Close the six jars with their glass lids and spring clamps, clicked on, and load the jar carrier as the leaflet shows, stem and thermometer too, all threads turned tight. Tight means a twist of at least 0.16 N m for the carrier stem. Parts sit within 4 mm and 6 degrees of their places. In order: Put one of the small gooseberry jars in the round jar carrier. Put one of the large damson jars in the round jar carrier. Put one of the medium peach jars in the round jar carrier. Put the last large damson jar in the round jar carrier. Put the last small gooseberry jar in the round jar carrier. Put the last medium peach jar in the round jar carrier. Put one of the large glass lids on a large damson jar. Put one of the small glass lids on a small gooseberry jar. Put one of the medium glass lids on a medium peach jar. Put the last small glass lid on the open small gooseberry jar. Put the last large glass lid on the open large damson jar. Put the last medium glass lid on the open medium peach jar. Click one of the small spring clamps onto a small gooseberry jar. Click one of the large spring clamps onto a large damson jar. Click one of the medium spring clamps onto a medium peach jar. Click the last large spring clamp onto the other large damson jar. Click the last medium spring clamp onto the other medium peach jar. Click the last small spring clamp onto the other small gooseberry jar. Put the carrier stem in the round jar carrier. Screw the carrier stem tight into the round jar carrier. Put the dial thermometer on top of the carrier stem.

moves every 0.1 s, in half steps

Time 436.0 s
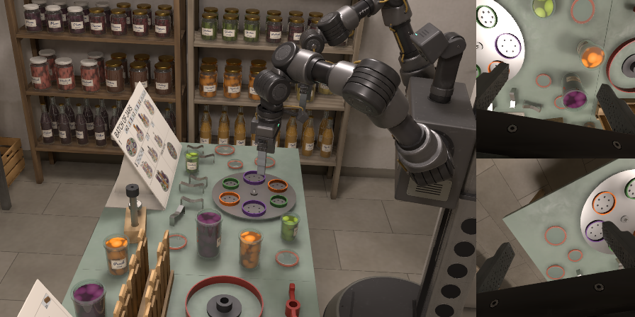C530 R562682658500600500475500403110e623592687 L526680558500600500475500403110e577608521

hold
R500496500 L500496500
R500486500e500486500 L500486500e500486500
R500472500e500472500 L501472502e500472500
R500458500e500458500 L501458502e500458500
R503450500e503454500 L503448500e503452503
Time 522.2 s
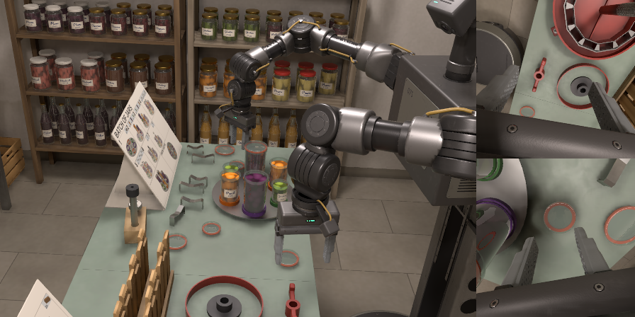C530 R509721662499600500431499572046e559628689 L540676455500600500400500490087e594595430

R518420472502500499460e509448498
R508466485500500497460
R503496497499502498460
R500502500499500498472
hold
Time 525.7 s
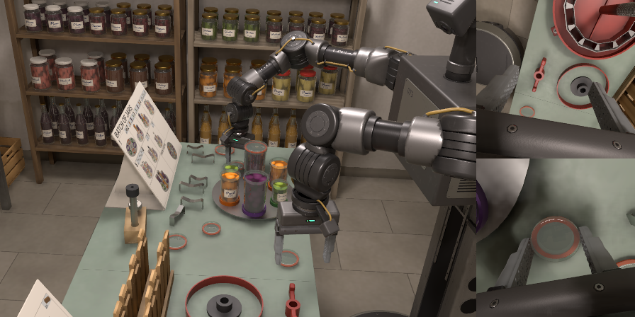C530 R508746665500600500407500536057e555642685 L540676455500600500400500490087e594595430

R500498500500500500490
R500498500500500500490
R502486499500500500490
R502464499
R503432495
R505400490
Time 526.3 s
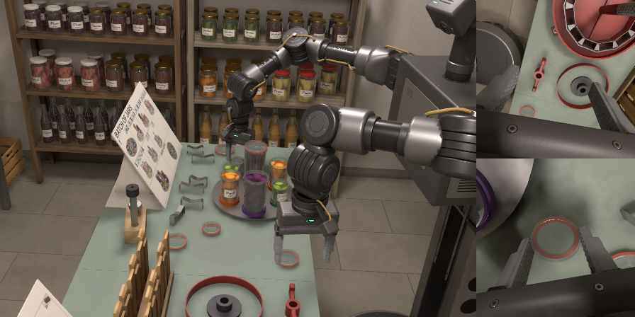C530 R508740664500600500407500536057e556638687 L540676455500600500400500490087e594595430

R511378482
R515366474
R521376466
R524396458e511436498
R534426442e504438486
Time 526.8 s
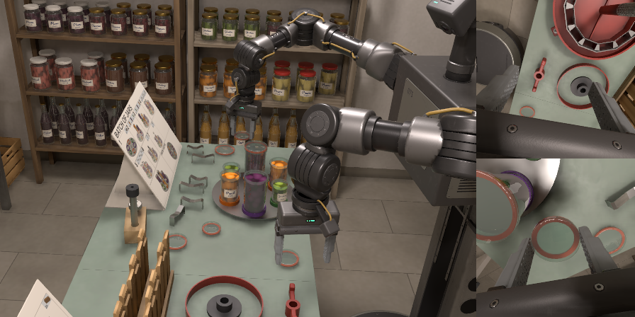C530 R512710657499600500407500536057e560622690 L540676455500600500400500490087e594595430

R545458421e496454480
R558482399e484474472
R566494387e474488464
R570500379e464490449
R571504378
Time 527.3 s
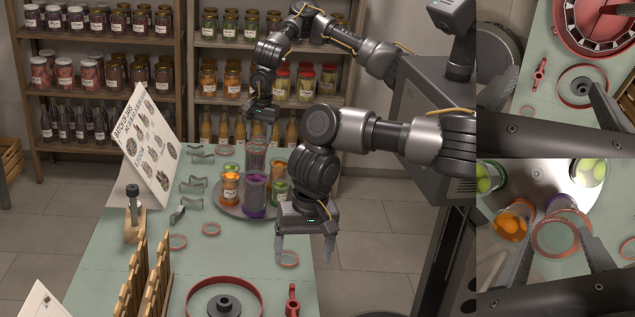C530 R526705633500600500407499536057e556615682 L540676455500600500400500490087e594596430

R570510379
R567520384
R558530402
R541540431
R524536461
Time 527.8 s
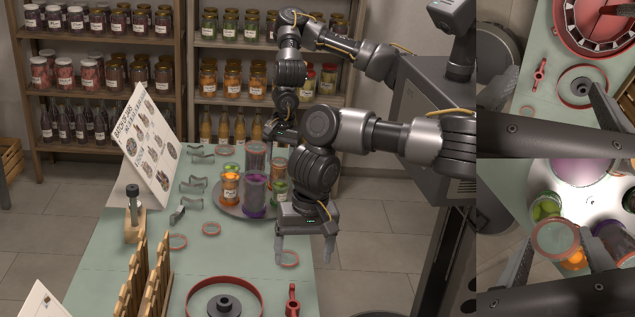C530 R541710608500600500407500536057e545617663 L540676455500600500400500490087e594595430

R511524482
R503508495
R502502499
hold
hold
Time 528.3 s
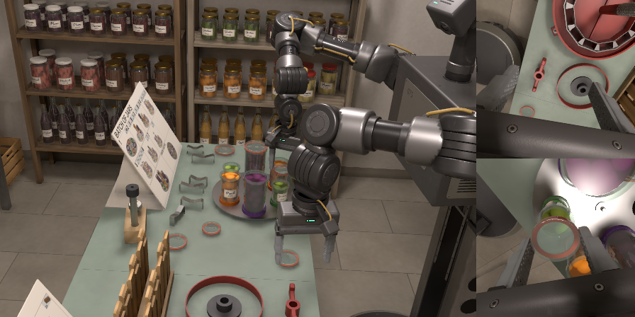C530 R543714605500600500407500536056e543620661 L540676455500600500400500491087e594595430

hold
R500520500e496508493
R500538500
R500550500
R498546501
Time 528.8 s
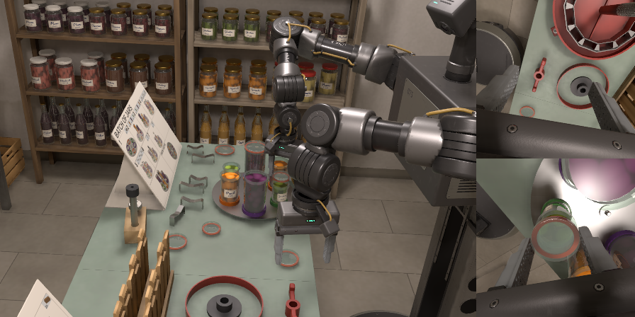C530 R542721605500600500407500536056e542624659 L540676455500600500400500490087e594595430

R498538501
R500528500
R500514500
hold
hold
hold
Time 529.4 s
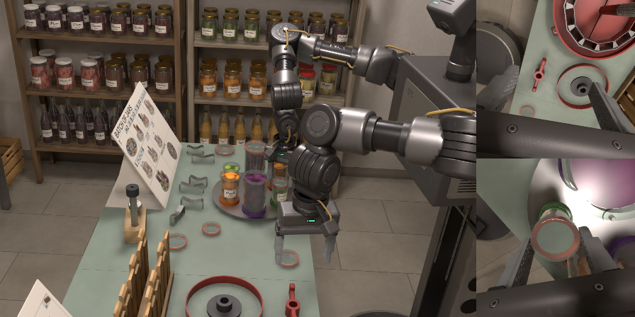C530 R542726605500600500407500536056e541628659 L540676455500600500400500490087e594595430

R501504502500500500528
hold
hold
hold
hold
